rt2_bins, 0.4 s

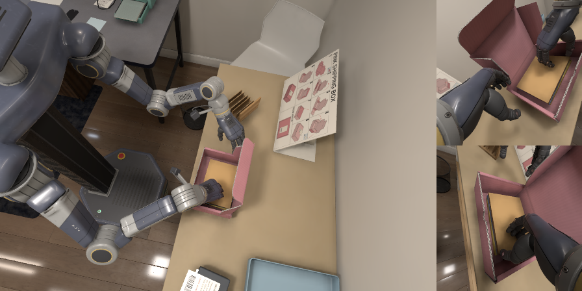R 538 -84 831, -8 -8 -99, 68 73 -11, 43, tips 15 18 125, 21 77 126, 4 76 126, -13 76 121, -28 77 109. L 585 107 905, 8 -14 -99, -79 60 -15, 67, tips 15 -5 124, 21 -86 126, 4 -88 126, -12 -88 121, -27 -89 109. Base. Camera 563 -302 1753, -2 42 -91, 98 19 7

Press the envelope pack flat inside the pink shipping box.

0 128 128 128 128 128 128 127 128 128 128 128 128 128 128 128 128 128 128 128 128 128 128 139 155 134 122 151 133 75 128 128 128 128 128 128 128 128 128 128 128 128 128 128 128 128 128 128
